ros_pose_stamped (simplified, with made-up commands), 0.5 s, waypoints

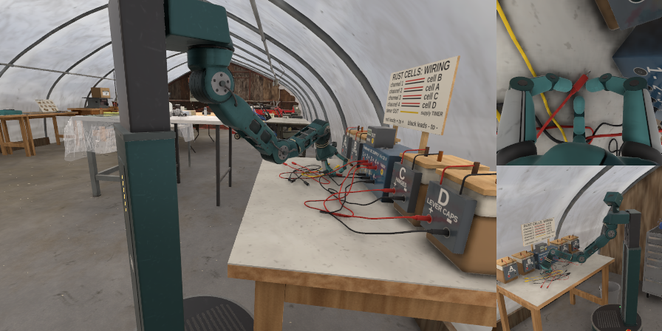R 701 4 10, 33 -41 -85, -41 -87 27, 25, tips 0 -21 136, 18 10 136, -18 10 136. Base. Camera -232 -694 327, 52 82 -25, 84 -53 2
pose: {position: {x: 0.7008, y: 0.0043, z: 0.0101}, orientation: {x: 0.945, y: -0.176, z: 0.210, w: 0.180}}
gripper: {position: 0.0251}
thumb: {thumb_x: 0.0000, thumb_y: -0.0213, thumb_z: 0.1363}
index: {index_x: 0.0176, index_y: 0.0102, index_z: 0.1364}
middle: {middle_x: -0.0181, middle_y: 0.0104, middle_z: 0.1361}
base: {forward: 0.0000, left: 0.0000, turn_left: 0.000}

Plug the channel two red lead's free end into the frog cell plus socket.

pose: {position: {x: 0.7007, y: 0.0044, z: 0.0013}, orientation: {x: 0.944, y: -0.176, z: 0.211, w: 0.180}}
gripper: {position: 0.0230}
thumb: {thumb_x: 0.0000, thumb_y: -0.0182, thumb_z: 0.1362}
index: {index_x: 0.0156, index_y: 0.0092, index_z: 0.1364}
middle: {middle_x: -0.0162, middle_y: 0.0092, middle_z: 0.1367}
base: {forward: -0.0001, left: 0.0000, turn_left: 0.000}
